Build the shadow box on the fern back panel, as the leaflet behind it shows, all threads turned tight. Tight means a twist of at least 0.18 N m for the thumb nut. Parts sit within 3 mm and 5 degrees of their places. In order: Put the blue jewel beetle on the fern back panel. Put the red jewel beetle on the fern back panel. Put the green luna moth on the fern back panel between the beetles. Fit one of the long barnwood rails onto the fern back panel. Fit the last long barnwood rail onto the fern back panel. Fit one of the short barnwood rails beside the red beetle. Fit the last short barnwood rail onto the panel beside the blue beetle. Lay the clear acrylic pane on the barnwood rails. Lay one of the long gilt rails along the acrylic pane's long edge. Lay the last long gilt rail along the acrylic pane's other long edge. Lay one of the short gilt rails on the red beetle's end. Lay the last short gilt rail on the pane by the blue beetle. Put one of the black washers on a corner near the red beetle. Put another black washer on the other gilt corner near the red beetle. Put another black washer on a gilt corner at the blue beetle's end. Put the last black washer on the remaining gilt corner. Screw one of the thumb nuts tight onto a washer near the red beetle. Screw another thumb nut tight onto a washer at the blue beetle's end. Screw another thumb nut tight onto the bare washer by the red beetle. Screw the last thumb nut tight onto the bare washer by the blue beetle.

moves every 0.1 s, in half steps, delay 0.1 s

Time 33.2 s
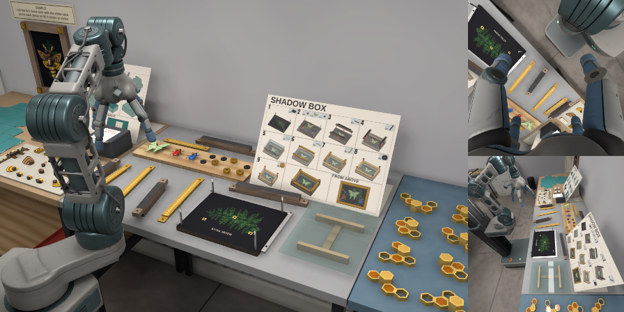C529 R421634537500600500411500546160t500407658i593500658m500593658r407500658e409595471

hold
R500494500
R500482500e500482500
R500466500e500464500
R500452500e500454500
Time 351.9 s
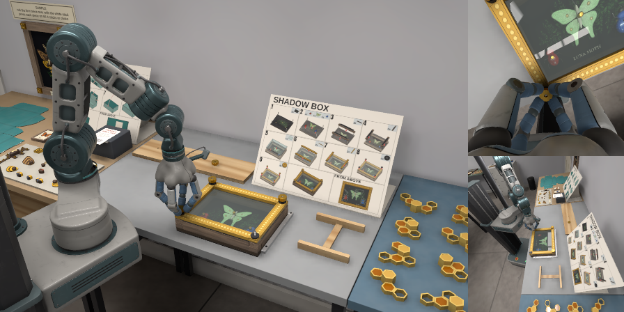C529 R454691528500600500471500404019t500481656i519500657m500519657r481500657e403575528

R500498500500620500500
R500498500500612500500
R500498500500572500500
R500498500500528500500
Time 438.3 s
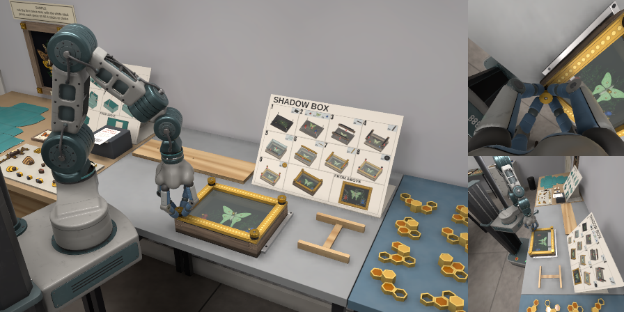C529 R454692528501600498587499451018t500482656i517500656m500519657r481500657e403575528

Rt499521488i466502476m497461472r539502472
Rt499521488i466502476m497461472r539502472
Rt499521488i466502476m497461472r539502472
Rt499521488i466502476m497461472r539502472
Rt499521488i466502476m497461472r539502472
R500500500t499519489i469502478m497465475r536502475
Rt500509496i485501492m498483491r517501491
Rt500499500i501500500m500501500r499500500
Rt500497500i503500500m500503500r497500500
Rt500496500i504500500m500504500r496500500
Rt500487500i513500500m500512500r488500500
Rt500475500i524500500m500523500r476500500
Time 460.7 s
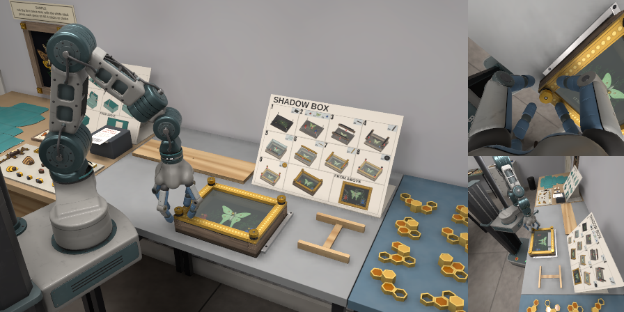C529 R454692528501600498588498452066t500457657i542500657m500542658r457500658e403575528

Ri502500500
hold
R500498500500498500500i499500500
R504484500500494500500
R508464501500486500500
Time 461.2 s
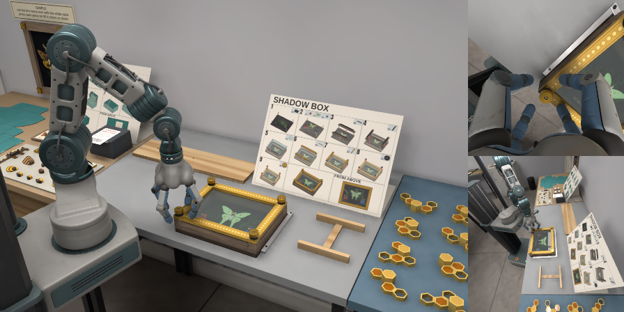C529 R454692528501600498588498453070t500456657i545500657m500545658r455500657e402575527

R524464505501458503500
R540476508501426503500e518508499
R553488508499408502500e534514501
R555494509499402502500e540514503
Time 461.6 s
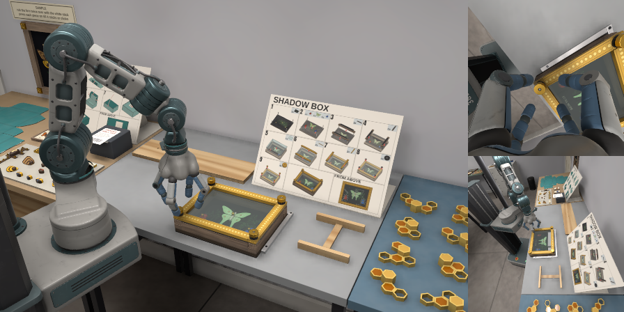C529 R459686529500600499598499480070t500456657i545500657m500545658r455500657e402575527

R556498510499400502500
R556500510500400500500
R555500509500400500500
R555498509500402500500
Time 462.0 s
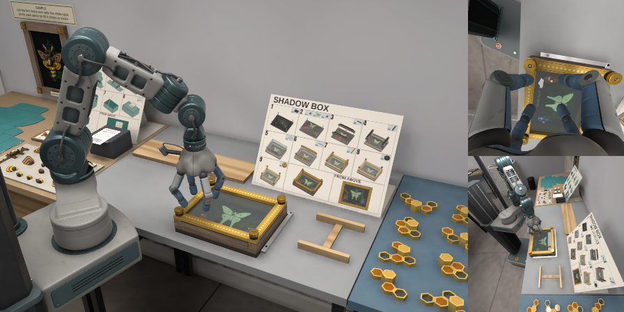C529 R470685531500600499586501550070t500456657i545500657m500545658r455500657e411578528

R555498509502402501500
R555500507502400501500
R553500507500402500500
R553498508501408498500
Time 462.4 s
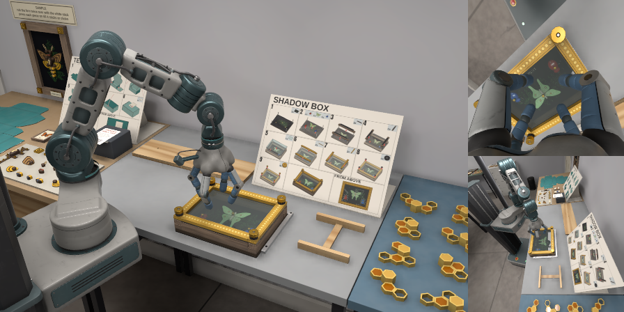C529 R482685533499600500531500595070t500456657i545500657m500545658r455500657e421581530

R542498508501426498500e527518502
R528500505500446500500
R514500503500470500500
hold
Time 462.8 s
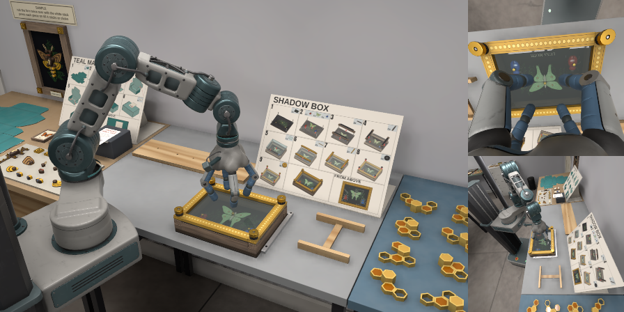C529 R491685534500600500476500597070t500456657i545500657m500545658r455500657e428585531

hold
hold
R500482500
R500466500
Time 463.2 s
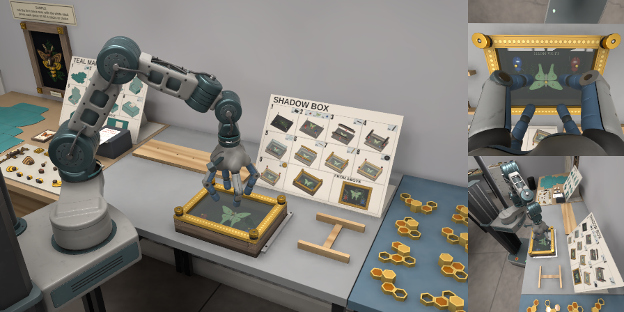C529 R491685534500600500472500596070t500456657i545500657m500545658r455500657e428585531

R500460500
R500466500
R500480500
R500492500
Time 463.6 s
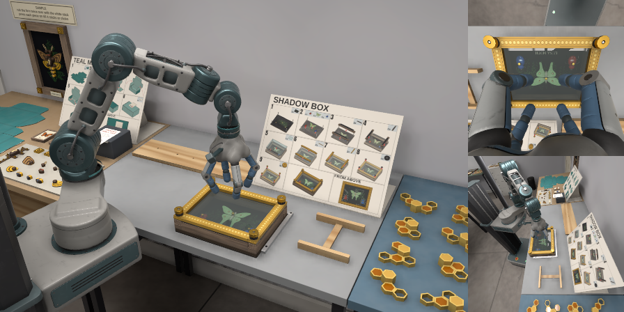C529 R491677534500600500472500596070t500456657i545500657m500545658r455500657e426583531

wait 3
R501500498
R501498498
R502494496497504501500
R502492496497506503500
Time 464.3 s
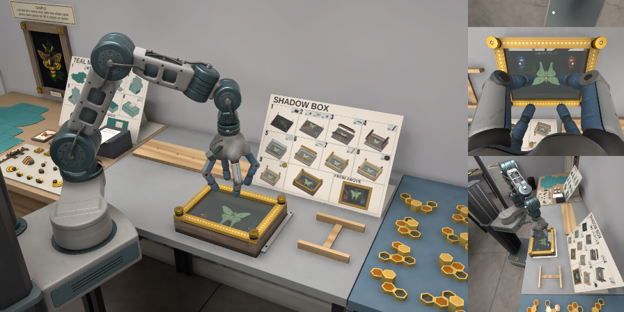C529 R491676534500600500472500596070t500456657i545500657m500545658r455500657e426582531

R502492496497508503500
R501490492496510505500e511492505
R502484490496512505500e513486505
R502482490495514507500e514488502
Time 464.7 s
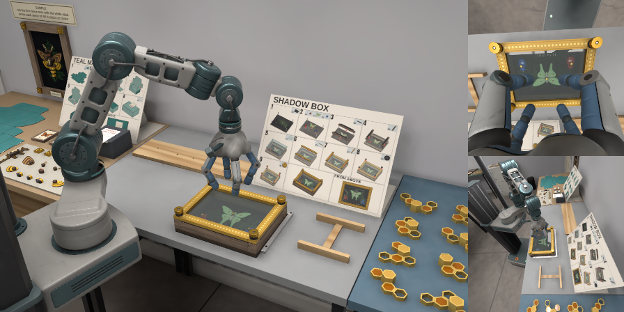C529 R491674533497600497478502597070t500456657i545500657m500545658r455500657e427582531

R499480487494516509500e517488500
R500478485494518509500e518488499
R501478481494520510500e519492497
R498474478492522510500e519490495
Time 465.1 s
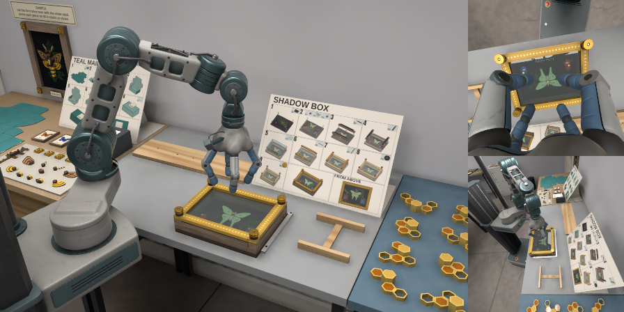C529 R492670530492599494489505599070t500456657i545500657m500545658r455500657e430579531

R496474477492524510500e518488492
R498472473494524510500e520488487
R495470470494526510500e520490482
R493468469493526512500e521490476
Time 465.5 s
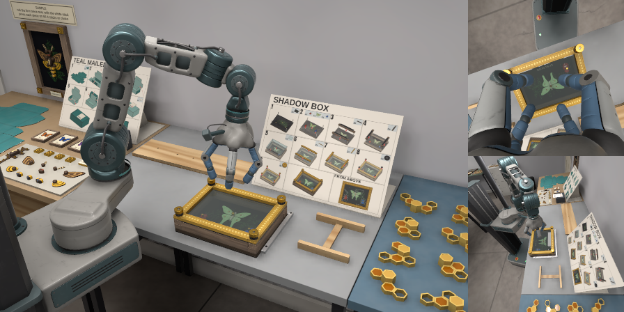C529 R491664525484598491506510599070t500456657i545500657m500545658r455500657e434577530

R492470471494524510500e520492472
R494474472496516509500e519492469
R497480475500506511500e519494464
R503486482503490510500e520496461
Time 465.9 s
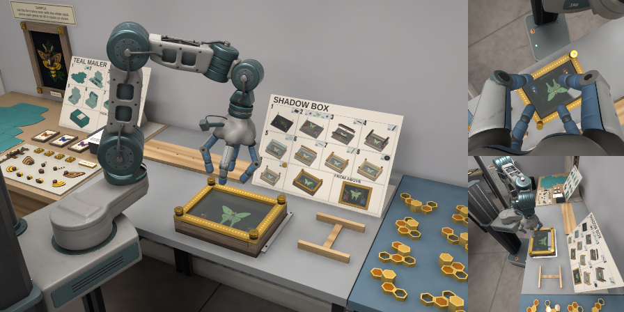C529 R489658519475596490521515597070t500456657i545500657m500545658r455500657e437575524

R512494487506474507500e518496460
R513498494509458504500e516496461
R513504499512446503500e515498458
R515506500514440503500e514498456
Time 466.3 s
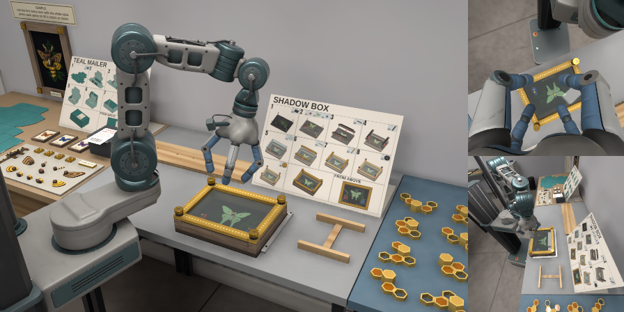C529 R491656516472595489504513599070t500456657i545500657m500545658r455500657e441574516

R513508499514440503500e514498454
R514510502514442502500e512500453
R513512505513446501500e512500453
R515514510513450499500e516500455
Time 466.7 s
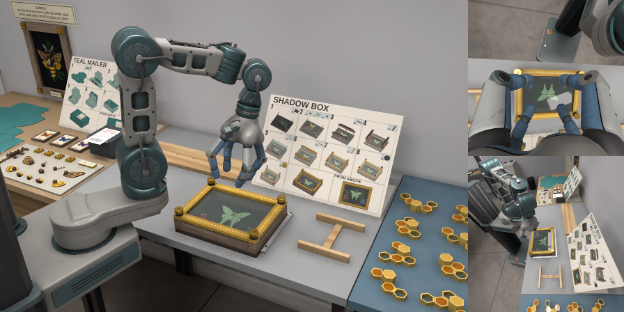C529 R494658516476596486461503592070t500456657i545500657m500545658r455500657e444574506

R517516516512454496500e517500457
R516516519513458494500e518502460
R513516527513464494500e517502464
R508516529513470494500e516502466
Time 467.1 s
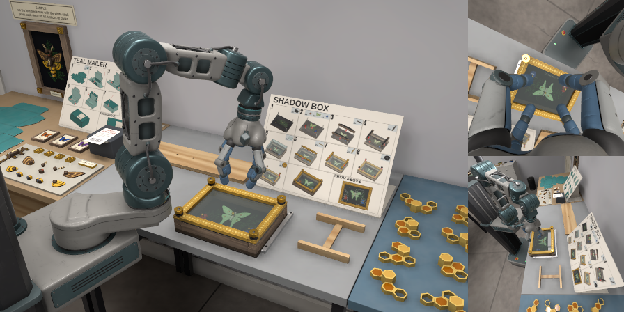C529 R497661519482597487432497573070t500456657i545500657m500545658r455500657e448574497

R501518529511478494500e515502467
R498518525509488493500e512504470
R495516522507500494500e511504474
R496516520505512493500e510506476
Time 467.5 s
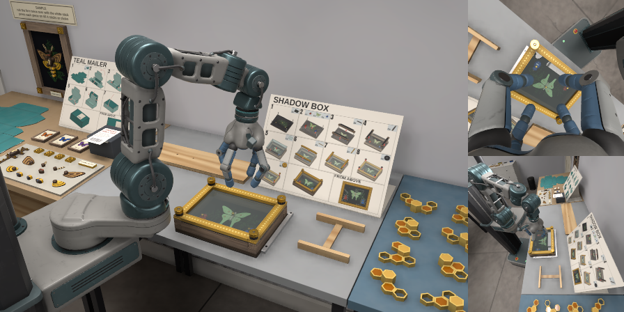C529 R498665525488599491420496560070t500456657i545500657m500545658r455500657e451574491

R496518516503524493500e506506479
R495518513503530493500e503506482
R493518512503534493500e502506484
R493516512503534493500e499508487
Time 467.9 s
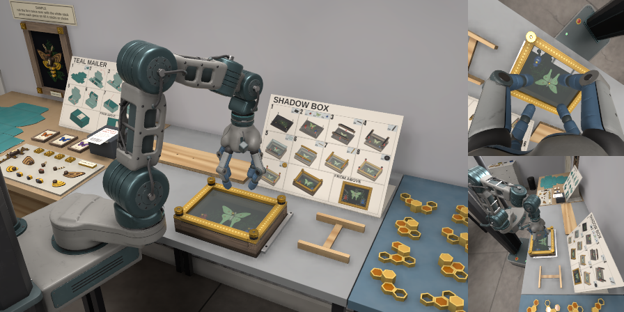C529 R497669528492600495430499571070t500456657i545500657m500545658r455500657e453576487

R491516511502534494500e497508490
R488516513502530494500e497508492
R488514513502528494500e495508491
R485514509502526496500e492506493
